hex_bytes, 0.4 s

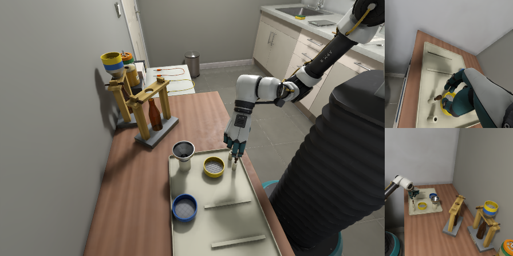R 149 491 398, -1 100 -1, -36 -1 -93, 19, tips 15 32 122, 23 66 125, 6 67 124, -10 40 65, -21 39 59. Base. Camera 619, -2 69 72, 100 3 0

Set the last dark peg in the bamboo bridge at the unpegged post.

800800800800800800B437FE7AE81380981880480081580C7FE7FF80D7FB80080E800800800
